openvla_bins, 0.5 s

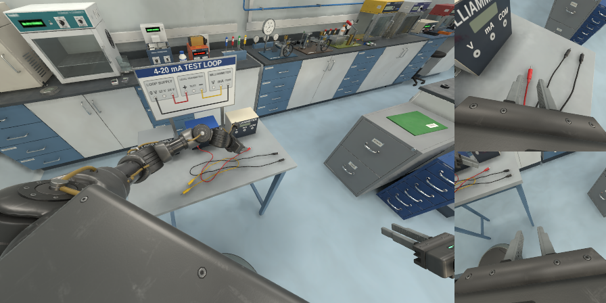R 488 233 447, -19 -5 98, 96 -20 18, 30. L 86 -28 817, 59 14 79, 57 62 -54, 30. Head 25 49. Camera 658, 0 -65 -76

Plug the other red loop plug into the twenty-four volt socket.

128 128 128 128 128 128 69 142 134 148 128 127 127 69 128 128
